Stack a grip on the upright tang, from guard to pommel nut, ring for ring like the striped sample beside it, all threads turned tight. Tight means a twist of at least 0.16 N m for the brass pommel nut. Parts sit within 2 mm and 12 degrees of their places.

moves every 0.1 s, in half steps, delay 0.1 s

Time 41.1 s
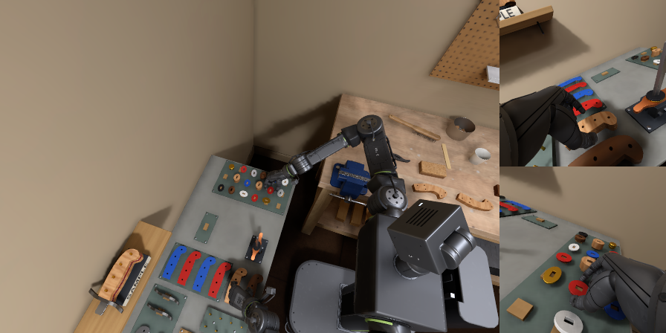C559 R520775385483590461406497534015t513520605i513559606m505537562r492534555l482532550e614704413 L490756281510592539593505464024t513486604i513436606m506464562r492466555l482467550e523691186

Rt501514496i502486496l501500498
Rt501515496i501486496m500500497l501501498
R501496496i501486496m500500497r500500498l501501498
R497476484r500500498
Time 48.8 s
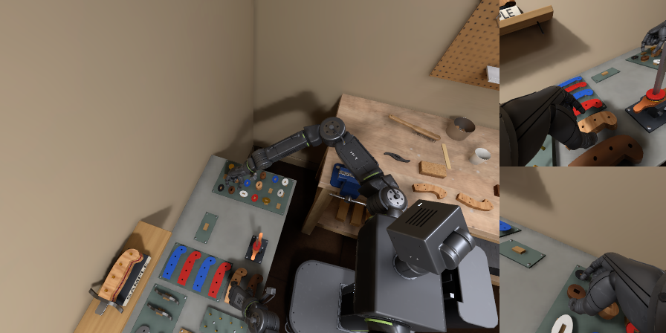C559 R478766384483590461406497533023t513515604i513564605m506537562r492534556l482533550e575697406 L490756281510592539593505464024t513486604i513436606m506464562r492466555l482467550e523691186

hold
hold
R496510499500502500500
R490524501
R486536502
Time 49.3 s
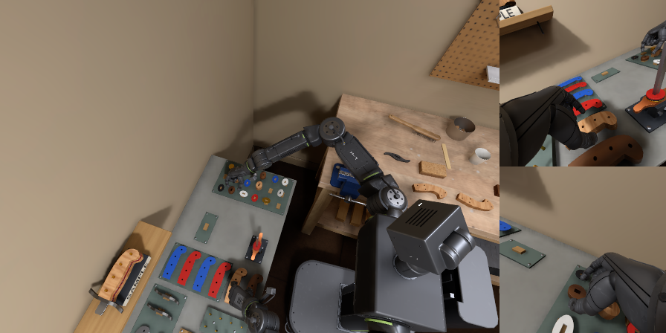C559 R477767384483590461406497533023t513515604i513564605m506537562r492534556l482533550e575697405 L490756281510592539593505464024t513486604i513436606m506464562r492466555l482467550e523691186

R488540502502502501500
R494534500e486528494 Le498500501
R498524501t500503500i500498500e493524496
R501514498t500505500i500495500e498522499
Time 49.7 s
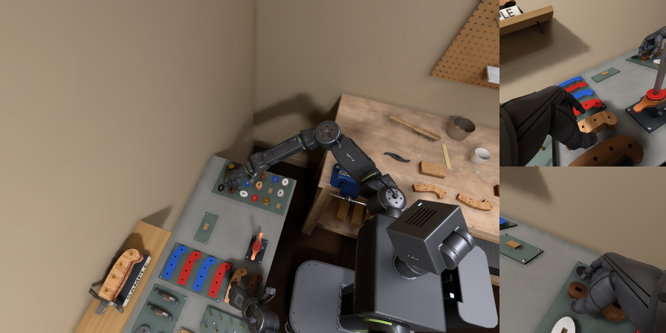C559 R475773384483591462406496534022t513515604i513564605m506537562r492534556l482533550e572700404 L489756281510592539593505464024t513486604i513436606m506464562r492466555l482467550e523691186

R501506498e499510498
Rt500504500i500496500
Rt500503500i500496500
Rt500503500i500495500
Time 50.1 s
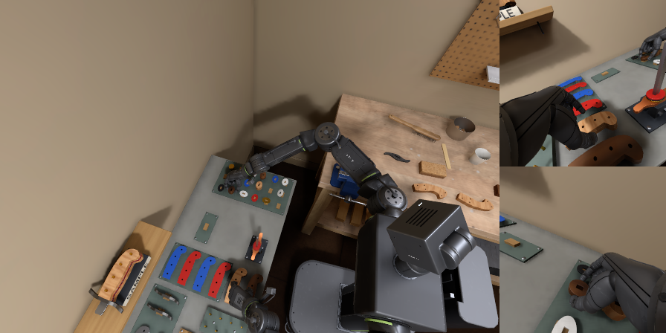C559 R475774384482591462406496534016t513520604i513560605m506537562r492534556l482533550e572703404 L490756281510592539593505464024t513486604i513436606m506464562r492466555l482467550e523691186

Rt500504499i500495499
Rt500509498i501491498m500500498r500500498l501501498
Rt501514496i502486496m500500497
Ri502487496r500500497
Rt501515496i502485496m500500497l501500498
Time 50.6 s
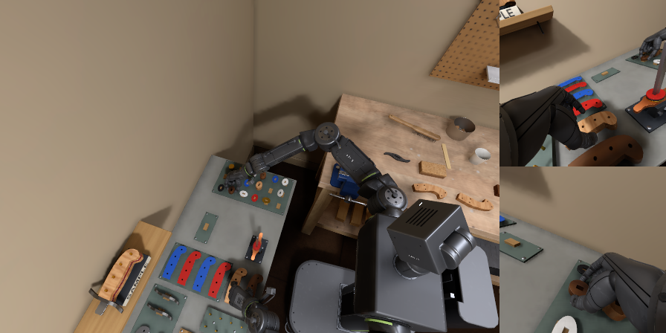C559 R475774384482591462406496534014t513521604i513558605m506537561r492534554l482533549e572703404 L490756281510592539593505464024t513486604i513436606m506464562r492466555l482467550e523691186

R503496495r500500498
R508478485m500500497r500500498l500500498
R513458473r500500498l500500498
R522434449
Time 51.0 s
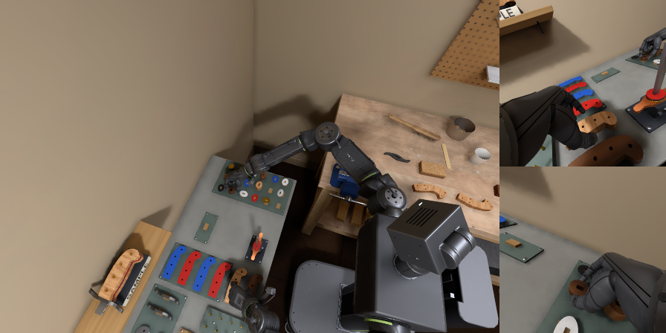C559 R475773384482591462406496534013t512521604i512557605m506537557r492534551l482533546e572702404 L489756281510592539593505464024t513486604i513436606m506464562r492466555l482467550e523691186

R533420430m500500498r500500498l500500498
R538410411
R544408403
R544408397m500500498r500501498l500501499e514468504
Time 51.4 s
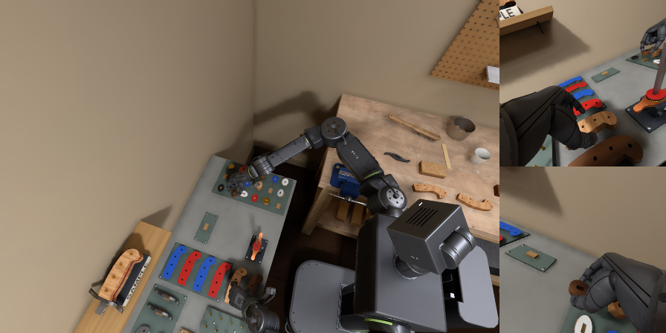C559 R480761373482591462406496534013t512521604i512557605m506537555r492534549l482533544e576699406 L490756281510592539593505464024t513486604i513436606m506464562r492466555l482467550e523691186

R546410394e506466500
R547414392e501462498
R548418389499498498500
R550420387
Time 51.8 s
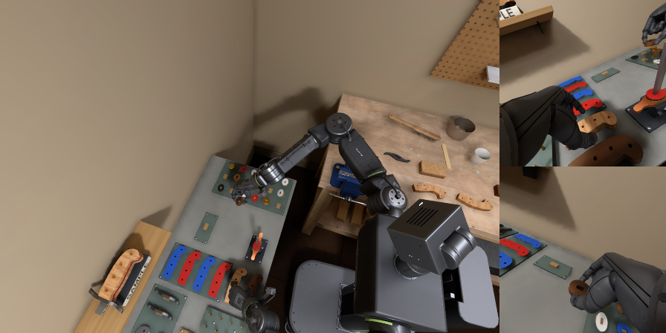C559 R486748358482591462406496534013t512521604i512557605m506537553r492534548l482534543e579694407 L490756281510592539593505464024t513486604i513436606m506464562r492466555l482467550e523691186

R550422387
R551426384
R551430384e460456472
R552438382e452454464
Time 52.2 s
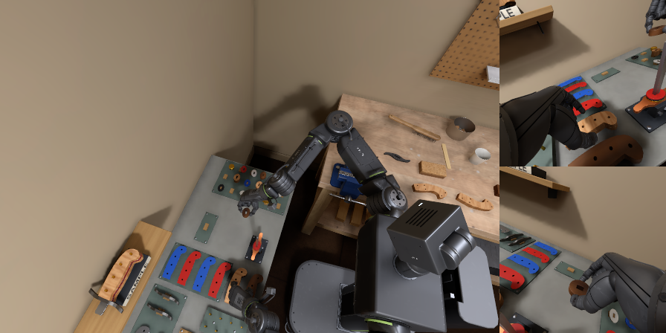C559 R494736341483591462406496534013t512521604i512557605m506537553r492534548l482534543e576688405 L490756281510592539593505464024t513486604i513436606m506464562r492466555l482467550e523691186

R550450383e446454460
R546470396e446466458
R537490416e451478462
R526500446
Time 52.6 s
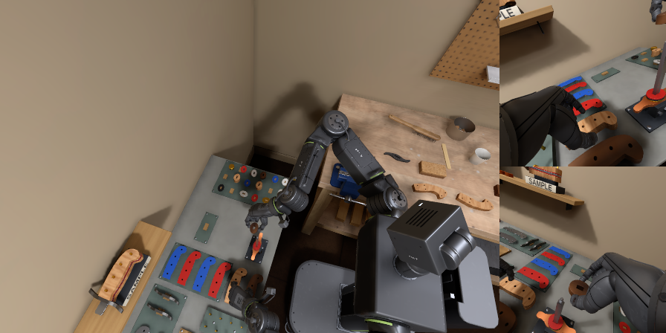C559 R501729324483591462406496534013t512521604i512557605m506537553r492534548l482534543e568682399 L490756280510592539593505464024t513486604i513436606m506464562r492466555l482467550e523691186

hold
hold
R505500496500498500500
hold
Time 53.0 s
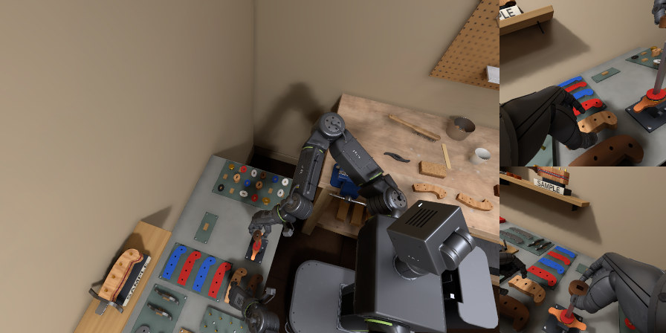C559 R503729319483591462406497534013t512521604i512557605m506537553r492534548l482534543e564680396 L489756280510592539593505464024t513486604i513436606m506464562r492466555l482467550e523691186

hold
R502502501498500499500
R501504502
R501510502
R502514501
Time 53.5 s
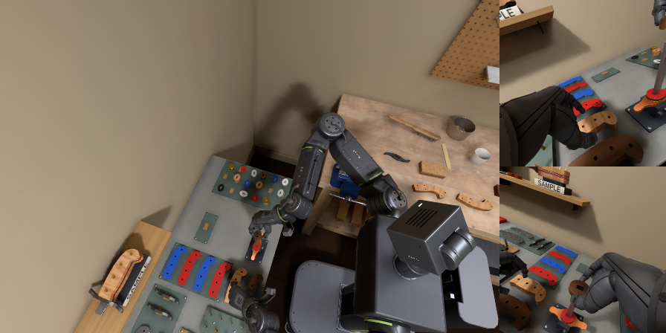C559 R503730318484591461406497533013t512521604i512557605m506537553r492534548l482534543e564681396 L490756280510592539593505464024t513486604i513436606m506464562r492466555l482467550e523691186

R502520499
R504526499
R502536499
R502546499
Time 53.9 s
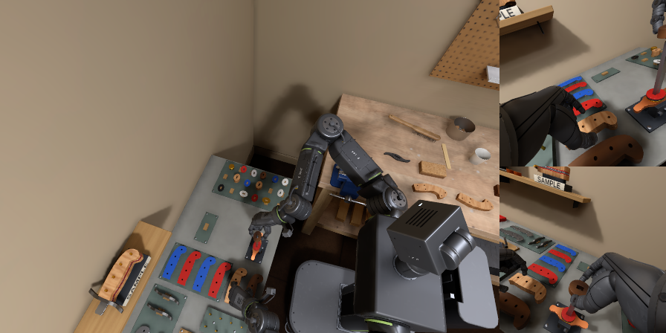C559 R503733318484591461406498533013t512521604i512557605m506537553r492534548l482534543e564682396 L490756280510592539593505464024t513486604i513436606m506464562r492466555l482467550e523691186

R502566501e484538496
R502586501e482548497
R504602499e480558496
R504606499e482566497
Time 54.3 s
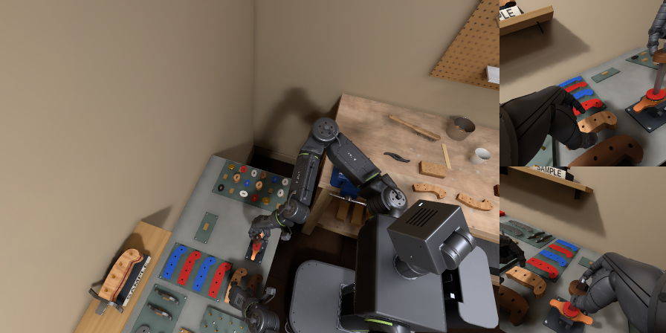C559 R503743319484591461406498533013t512521604i512557605m506537553r492534548l482534543e562687396 L490756280510592539593505464024t513486604i513436606m506464562r492466555l482467550e523691186

R504594499e484560494
R504576499t502511497i502489497m500501500r500501499e489550497
R504552499t501504499i501496499m500501500r500501500e493536498
R502536499t500499500i500501500m500499500r500499500e496526499
